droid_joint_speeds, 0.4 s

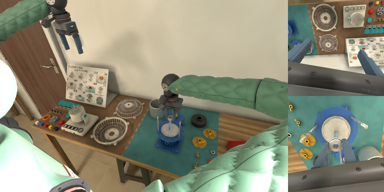R joints 107 39 -112 119 -84 74 -116, 656 -99 981, 0 0 -100, -21 98 0, 28. L joints 138 69 -102 124 123 -107 54, 516 350 1334, 0 0 -100, 8 100 0, 110. Torso joints 665. Base. Camera 108 -363 1571, 64 49 -59, 56 -82 -8

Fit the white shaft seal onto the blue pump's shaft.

[-0.03, 0.00, -0.01, 0.00, -0.03, -0.02, 0.01, 0.85, 0.00, 0.00, 0.00, 0.00, 0.00, 0.00, 0.00, 0.00, 0.000, 0.000, 0.000, 0.000]
